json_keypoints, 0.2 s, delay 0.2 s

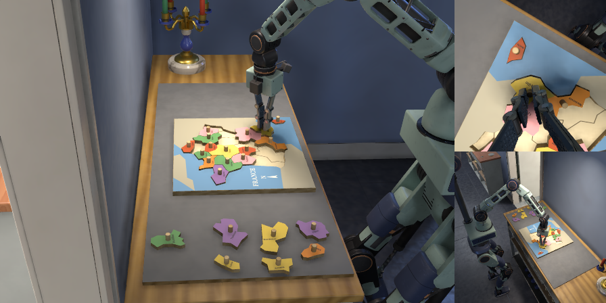R 441 -306 862, -7 -7 -100, -70 71 0, 10. Base. Camera 681 1034 1650, -8 -83 -55, -100 8 3
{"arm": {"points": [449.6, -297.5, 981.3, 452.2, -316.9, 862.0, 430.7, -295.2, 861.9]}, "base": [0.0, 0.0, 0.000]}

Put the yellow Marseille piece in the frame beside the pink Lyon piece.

{"arm": {"points": [449.4, -297.4, 974.6, 448.5, -313.0, 855.3, 434.4, -298.8, 855.2]}}
